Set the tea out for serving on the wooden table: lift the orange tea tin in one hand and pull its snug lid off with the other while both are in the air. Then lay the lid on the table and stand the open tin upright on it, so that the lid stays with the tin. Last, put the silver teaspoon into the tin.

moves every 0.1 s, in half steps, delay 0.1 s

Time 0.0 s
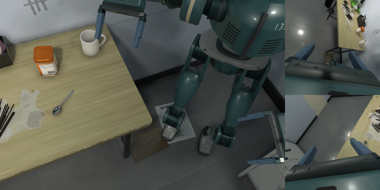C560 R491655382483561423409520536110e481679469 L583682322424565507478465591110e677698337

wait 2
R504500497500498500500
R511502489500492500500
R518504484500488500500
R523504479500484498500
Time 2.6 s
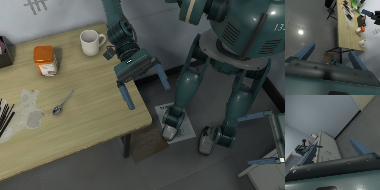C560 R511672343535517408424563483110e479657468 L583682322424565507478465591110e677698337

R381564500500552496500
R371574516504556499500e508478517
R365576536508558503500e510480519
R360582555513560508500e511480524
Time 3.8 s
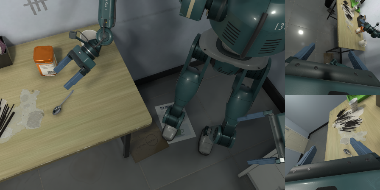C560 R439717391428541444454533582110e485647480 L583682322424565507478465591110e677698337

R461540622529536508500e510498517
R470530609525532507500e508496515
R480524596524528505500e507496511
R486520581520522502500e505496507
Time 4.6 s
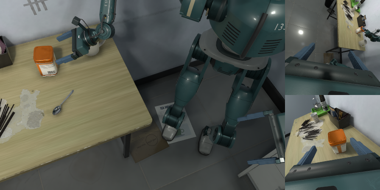C560 R429727430412546489488501599110e489646485 L583682322424565507478465591110e677698337

hold
hold
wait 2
R496510501
R490522503
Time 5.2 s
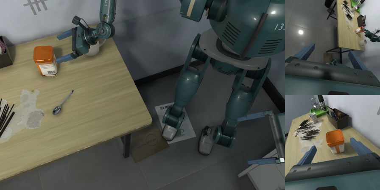C560 R429728431412545489488500599110e488646485 L583682322424565507478465591110e677698337

R479538504502500500500
R471550503
R468560502
R464562500
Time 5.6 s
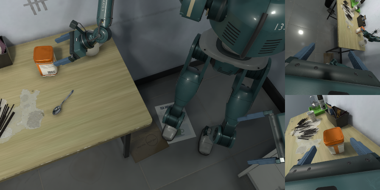C560 R424737432411545490488500599110e484652480 L583682322424565507478465591110e677698337

R464558500
R468554496
R474546497
R478538497500500500460
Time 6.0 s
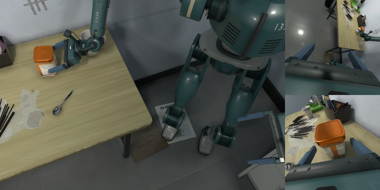C560 R418748432411545490488500599110e481659474 L583682322424565507478465591110e677698337

R484524500500500500460
R492514499500500500460
R498506500500500500460
R500502498500500500460
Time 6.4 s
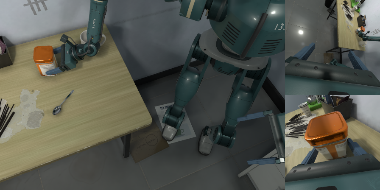C560 R414754431411545489488500599084e479663470 L583682322424565507478465591110e677698337

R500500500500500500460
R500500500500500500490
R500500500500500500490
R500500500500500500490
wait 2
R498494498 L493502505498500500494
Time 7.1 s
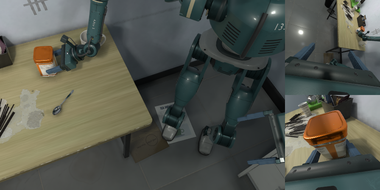C560 R414754431411545490488500599074e479664470 L583682322424565507478465591110e677698337

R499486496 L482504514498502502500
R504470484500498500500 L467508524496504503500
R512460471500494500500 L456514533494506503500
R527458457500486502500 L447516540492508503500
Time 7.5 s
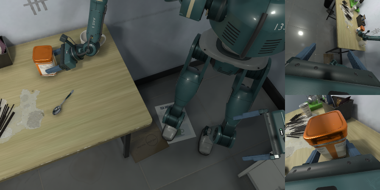C560 R415750429412546489487499599074e480661472 L578684326424564506480467592104e673700337

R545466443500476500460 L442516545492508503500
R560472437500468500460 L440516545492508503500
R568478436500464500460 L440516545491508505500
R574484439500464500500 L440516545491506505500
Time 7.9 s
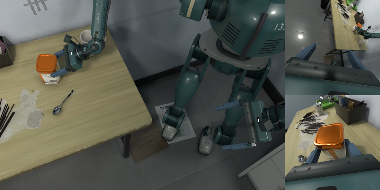C560 R423744419415546476472499596077e481657475 L567687335423563507486472595104e667701337

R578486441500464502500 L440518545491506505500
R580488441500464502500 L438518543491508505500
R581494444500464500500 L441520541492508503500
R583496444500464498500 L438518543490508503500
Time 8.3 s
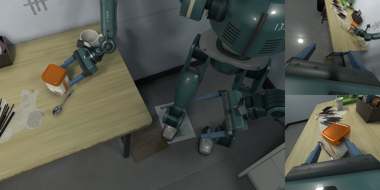C560 R442740404425545451445499584079e482655476 L552691345421561507493479597104e654704339

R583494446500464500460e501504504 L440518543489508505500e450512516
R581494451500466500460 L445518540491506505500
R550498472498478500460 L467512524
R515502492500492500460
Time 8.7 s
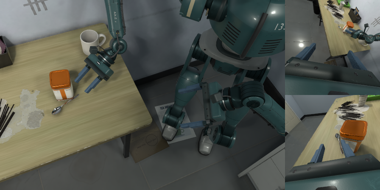C560 R459739393440546434426500567045e482656476 L540695354420560507498486599104e645706342

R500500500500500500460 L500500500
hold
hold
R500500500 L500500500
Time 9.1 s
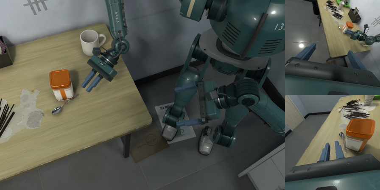C560 R460739393441545434425500567009e482656476 L540695354420559507498486599104e645706342

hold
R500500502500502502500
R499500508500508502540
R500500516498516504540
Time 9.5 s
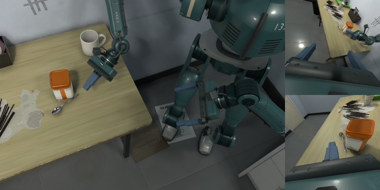C560 R460739393439545434426499568000e482656476 L540695354420559507498486599104e645706342

R497500524495522507540
R493504527493528509540
R490506531493532509540
R486506531493534511540
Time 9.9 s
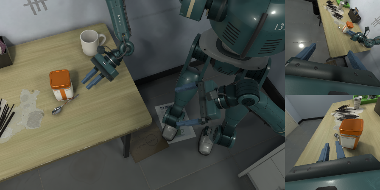C560 R459739398426539445440499580030e480660473 L540695354420559507498486599104e645706342

R482508528495534511540
R477512521495534511540
R474512517493534511540
R474512511493530509540
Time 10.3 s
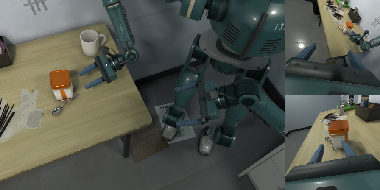C560 R455741404413531461458498591061e479666467 L540695354420559507498486599104e645706342

R477510505495524507540
R484508502498516504500
R490506501498510502500
hold
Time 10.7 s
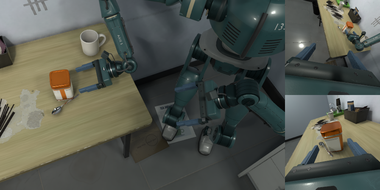C560 R451743405406525476476500597097e478673461 L540695354420559507498486599104e645706342

hold
R500500500
hold
R498500500
R494504497
R486508496
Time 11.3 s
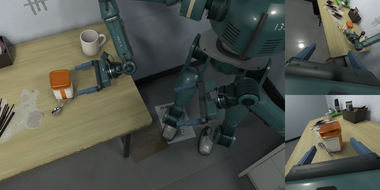C560 R450744405406524478477500597110e478673461 L540695354420559507498486599104e645706342

R475518493500498500500
R463526489
R455528488500498500500
R451526488
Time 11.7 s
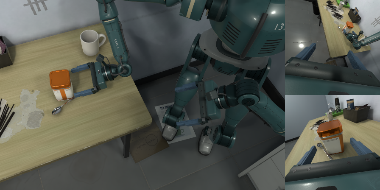C560 R445747404406524477477500597110e478675459 L540695354420559507498486599104e645706342

R455522488
R461516491500500500460
R471510492500500500460
R483506494500500498460
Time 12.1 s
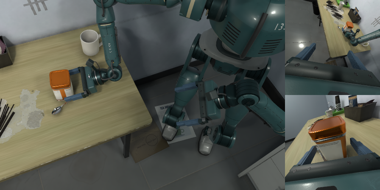C560 R435752401406524477476500597109e478677457 L540695354420559507498486599104e645706342

R492502497500500498460
R498500500500500500460
R500498502500500500460
R500500502500500500490
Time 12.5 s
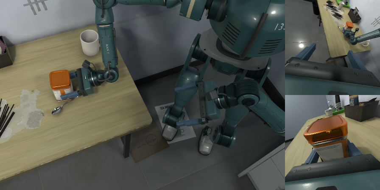C560 R432753401406524477476500597074e478678456 L540695354420559507498486599104e645706342

R500500500500500500490
R500500500500500500490
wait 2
R500492500 L496500503
R500484500 L491502507
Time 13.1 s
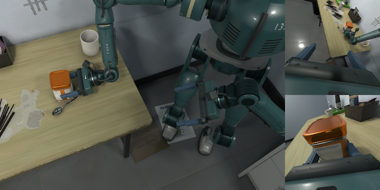C560 R432753401406524477476500597074e478677457 L540695354420559507498486599104e645706342

R502470498500496502500 L486504512498502502500
R511462495500492502500 L482504516496504501500
R528458487500484502500 L475506519496504501500
R547464478500476500500 L473506519496502501500
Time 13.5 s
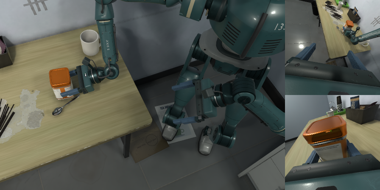C560 R434747400407524473472500596074e478672461 L536696357420559507500488599104e641706343

R564472470500470500500 L473508521496502501500
R575480467500466502500 L473508521496504501500
R577484467500464502500 L473510519496504501500
R577486467500464500500 L472508519
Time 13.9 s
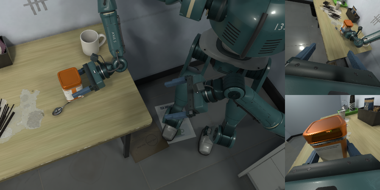C560 R448741393416524452451500587074e478669465 L530698362419559507502491600104e637707345

R575488467500464500500 L472508519498502502500
R574490469500464502500 L473510521496504501500
R574492469500464502500 L473512519496504501500
R574492471500464500500 L472512517496504503500
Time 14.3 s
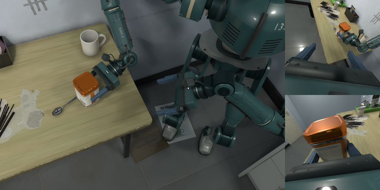C560 R465739387431524431429500571074e479667467 L524700366419558508504493600104e632707347

R574492471500464500500 L472514517
R574494471500464500500 L474512517496504501500
R574496471500464500500 L474514515496504501500
R574496473500464500500 L472514515496504501500
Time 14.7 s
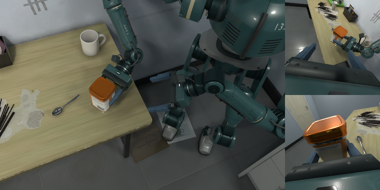C560 R481738380452524416413500549074e479667467 L518703370418557508507496600104e628707350

R574496473500464500500 L472518513496502501500
R574496473500464500500 L474518511496502501500
R569496476500466500500 L477518509498502502500
R561498481500472500500 L479518507
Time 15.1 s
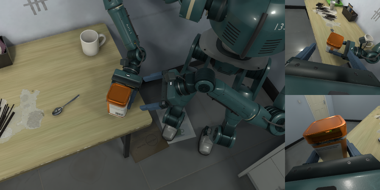C560 R497737374476525406403500524074e479668467 L512707372418556508509499600104e624707352

R546498486500480500500 L483514504
R529498490500486500500 L490508503500502500500
R515498496 L496504501
R504498499498498500500
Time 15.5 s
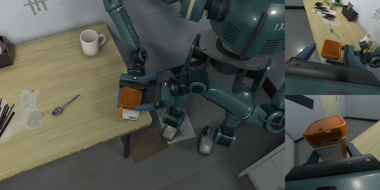C560 R505737372489525404401500511074e479669466 L509709373418556509510499599104e623707353

R500500500
hold
L500500500
L496504500
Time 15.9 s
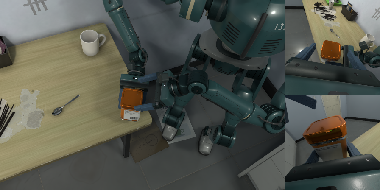C560 R505737371490524403401500510074e479669466 L509710373418556509511499599104e623707353

L492512499
L486522500
L482528502498498502500
L482530500
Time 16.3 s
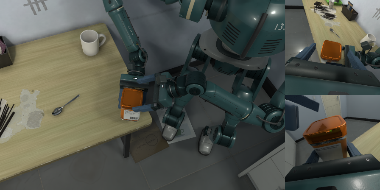C560 R505737371490524403401500510074e479669466 L507712373418556509511499599104e622708354

L484526500500500500460
L488520501502500500460
L494512501500500500460
L498506500500500500460
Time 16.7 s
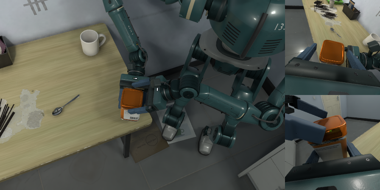C560 R505737371490524403401500510074e479669466 L503718373417556508510500600090e620709357

L500500500500500500460
L500502496500500500490
L500500498500500500490
L500500498498498500490
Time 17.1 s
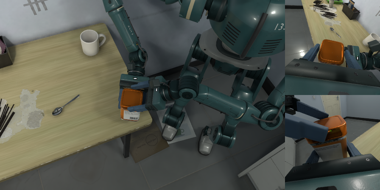C560 R505737371490525404401500511074e479669466 L503718374417556509510500599081e620709357

hold
hold
L500502498500500500500
hold
hold
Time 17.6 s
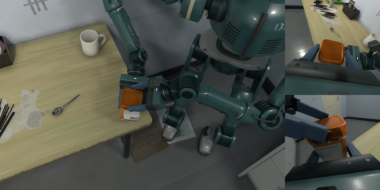C560 R505737371490524404401500510074e479669466 L503718374417556509510500599080e620709357

L500498498
L500494498
L500486498
L500476498
L500464500
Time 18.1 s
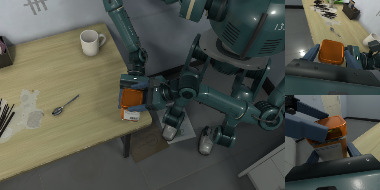C560 R505737371490524404401500510074e479669466 L503717373417556508510500600080e620708356

L500460500
L500462500
L500472502
L500486502
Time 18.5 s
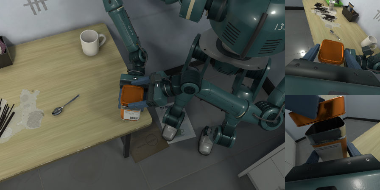C560 R505737371490524403401500510073e479669466 L503709373418556508510500600080e618705355

L500494500
hold
hold
R490500503500502500500
